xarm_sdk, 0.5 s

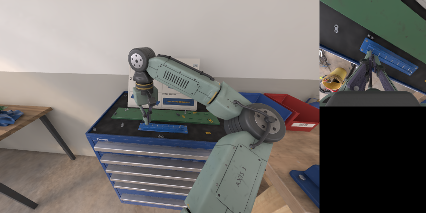R 615 64 61, 0 0 -100, 42 -91 0, 3. Base. Head 1 32. Camera 245 2 361, 84 2 -53, 2 -100 0
arm.set_servo_cartesian([615.3, 64.1, 60.8, -180.0, -0.3, 24.7])
arm.set_gripper_position(19)
base.move(0.0, 0.0, 0.0)
head.move(1.1, 32.3)

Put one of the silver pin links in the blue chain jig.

arm.set_servo_cartesian([615.9, -22.1, 60.7, -179.9, 0.3, 63.7])
arm.set_gripper_position(0)
